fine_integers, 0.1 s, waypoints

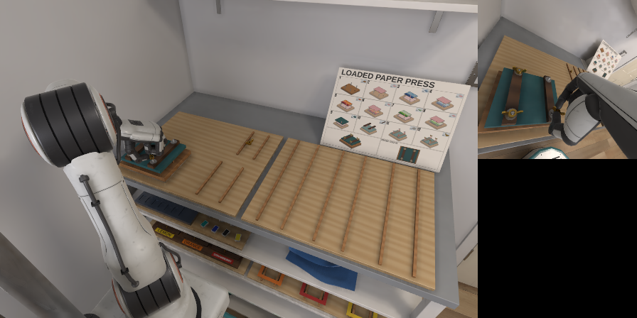R 437 315 97, 2 -2 -100, 87 -50 2, 2, tips 25 49 155, 26 80 157, 9 64 90, -14 60 80, -31 59 73. Base. Camera -103 -316 742, 66 36 -66, 44 -90 -5
43693,31535,9693,26987,15592,56,151,2454,4926,15450,2611,8004,15706,945,6409,8951,-1408,6011,7982,-3115,5938,7257,0,0,0

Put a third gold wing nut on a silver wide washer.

43756,31544,8877,26989,15593,54,39,2549,5520,15221,2706,7433,15441,947,6416,8950,-1425,6042,7941,-3031,5871,7254,4,-9,-8
